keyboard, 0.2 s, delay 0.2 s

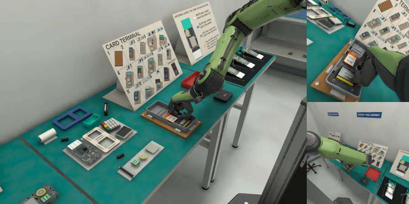R 108 606 769, 0 100 0, -78 0 63, 7, tips 17 31 106, 18 61 108, 7 45 64, -10 42 57. Base. Camera 1443, 0 57 82, 100 0 0

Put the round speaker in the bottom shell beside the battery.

> r8 x7
